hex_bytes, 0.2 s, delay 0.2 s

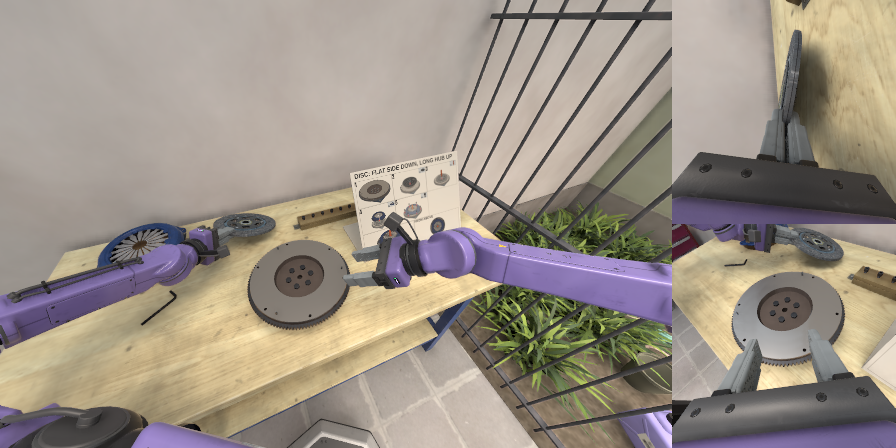R 43 416 304, -78 57 26, 32 0 95, 59. L -338 499 498, 22 39 89, -10 92 -38, 8. Base. Camera 1426, 0 68 73, 100 0 0

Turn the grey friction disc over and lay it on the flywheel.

8008008008008008005F57F972C7D36D07F17EEFFF800800800
